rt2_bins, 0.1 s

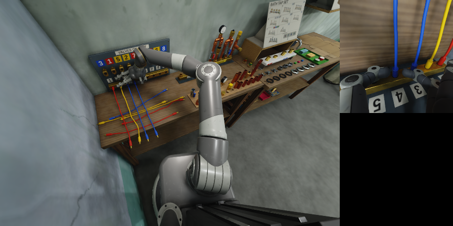R 740 336 60, 21 39 -90, -29 90 32, 27, tips 0 -26 158, 30 125 157, 0 24 160, -30 124 157. Base. Camera 11 149 692, 56 -6 -83, -11 -99 0

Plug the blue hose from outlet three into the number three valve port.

0 124 127 130 128 128 128 210 128 128 128 128 128 128 128 128 128 128 128 128 128 128 128
